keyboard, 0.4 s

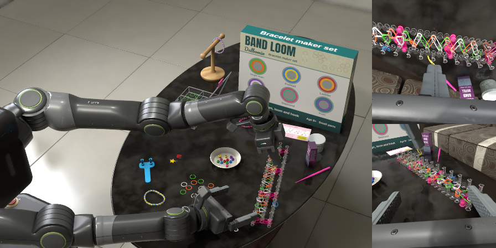R 109 1086 991, 79 26 56, 58 -1 -82, 110. L 223 1047 1113, 31 95 -10, 23 2 97, 0. Camera 1123, -2 63 77, 100 3 0

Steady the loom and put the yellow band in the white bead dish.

L> a40 f9 w37 i1 q7 j14 z3
